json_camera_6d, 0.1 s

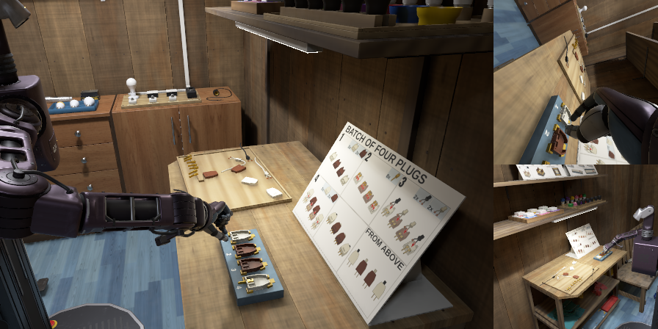R -53 163 863, 52 69 50, -6 -55 83, 2, tips 13 29 105, 13 50 105, 6 36 63, -8 34 56, -18 33 50. Base. Camera 587, -2 -91 -42
{"arm": {"position": [-0.053, 0.163, 0.863], "rotation": [-0.849, 0.465, 0.250, -0.058, -0.554, 0.831], "gripper": 0.002, "thumb": [0.013, 0.029, 0.105], "index": [0.013, 0.050, 0.105], "middle": [0.006, 0.036, 0.063], "ring": [-0.008, 0.034, 0.056], "little": [-0.018, 0.033, 0.050]}, "base": [0.000, 0.000, 0.000]}

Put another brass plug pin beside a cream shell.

{"arm": {"position": [-0.074, 0.138, 0.918], "rotation": [-0.831, 0.502, 0.242, -0.088, -0.547, 0.832], "gripper": 0.002, "thumb": [0.013, 0.029, 0.105], "index": [0.013, 0.050, 0.105], "middle": [0.006, 0.036, 0.063], "ring": [-0.008, 0.034, 0.055], "little": [-0.018, 0.033, 0.050]}, "base": [0.000, 0.000, 0.000]}
